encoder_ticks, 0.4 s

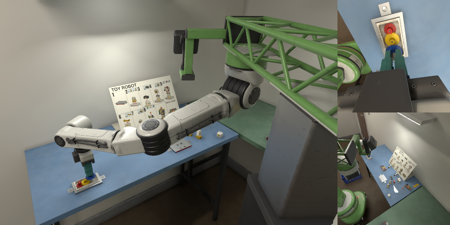R joints -124 77 91 55 -80 -82 -52, 308 610 62, -1 0 -100, 87 49 -1, 10. Torso joints 441. Base. Camera -423 299 733, 88 -4 -47, -4 -100 1
639,2929,3089,2679,1137,1114,1455,10,441,0,0,2048

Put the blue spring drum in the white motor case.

639,2925,3090,2681,1139,1116,1458,0,441,0,0,2048
